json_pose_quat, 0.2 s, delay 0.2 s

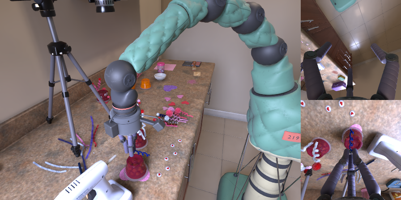R 534 -568 85, -1 0 -100, 76 64 -1, 11. L 492 -64 291, 0 0 -100, 0 100 0, 102. Camera 877 -346 482, -80 -35 -48, -38 93 -4
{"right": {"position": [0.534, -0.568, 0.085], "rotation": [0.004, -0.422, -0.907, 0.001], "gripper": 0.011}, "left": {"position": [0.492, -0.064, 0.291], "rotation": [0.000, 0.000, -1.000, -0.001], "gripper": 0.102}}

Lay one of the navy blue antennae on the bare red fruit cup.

{"right": {"position": [0.548, -0.579, 0.084], "rotation": [0.000, -0.421, -0.907, 0.002], "gripper": 0.010}, "left": {"position": [0.491, -0.063, 0.292], "rotation": [0.000, 0.000, -1.000, 0.000]}}
